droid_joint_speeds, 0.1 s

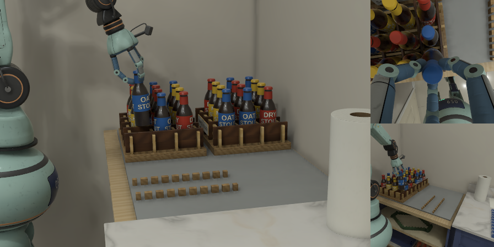R joints -13 -14 132 -13 38 150, 363 49 256, 37 -4 -93, -58 -79 -20, 20, tips 0 -18 146, 16 9 146, -15 9 146. Torso joints 317. Base. Camera 226 -1505 511, 17 95 -25, 98 -18 -3

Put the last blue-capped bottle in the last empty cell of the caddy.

[0.04, 0.11, -0.09, 0.12, 0.12, -0.13, 0.83, 0.000, 0.000, 0.000, 0.000, 0.000, 0.000, 0.000, 0.000, 0.000, 0.000, 0.000, 0.000, 0.00]
